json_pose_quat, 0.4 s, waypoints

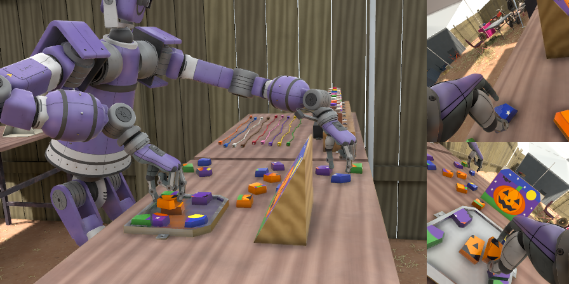R 345 -208 906, 0 0 -100, 95 32 0, 28, tips 15 17 124, 15 76 126, 7 44 63, -10 43 56. L 650 259 887, 0 0 -100, -89 45 0, 30, tips 14 -15 125, 15 -77 126, 7 -44 74, -10 -40 66. Base. Camera 976 -1073 1252, -49 85 -20, 87 49 -6
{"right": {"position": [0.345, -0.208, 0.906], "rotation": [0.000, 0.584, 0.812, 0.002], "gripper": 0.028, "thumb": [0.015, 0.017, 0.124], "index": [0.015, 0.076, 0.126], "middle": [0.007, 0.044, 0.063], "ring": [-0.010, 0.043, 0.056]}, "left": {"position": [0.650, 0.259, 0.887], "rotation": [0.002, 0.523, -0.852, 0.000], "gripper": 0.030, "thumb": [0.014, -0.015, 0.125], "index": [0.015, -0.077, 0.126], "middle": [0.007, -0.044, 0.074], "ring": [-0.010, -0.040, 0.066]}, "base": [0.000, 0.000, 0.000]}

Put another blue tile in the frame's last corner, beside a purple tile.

{"right": {"position": [0.344, -0.209, 0.902], "rotation": [0.000, 0.585, 0.811, -0.001], "gripper": 0.013, "thumb": [0.016, 0.030, 0.122], "index": [0.016, 0.064, 0.124]}, "left": {"position": [0.651, 0.260, 0.884], "rotation": [0.000, 0.524, -0.852, -0.001], "thumb": [0.015, -0.015, 0.125]}}
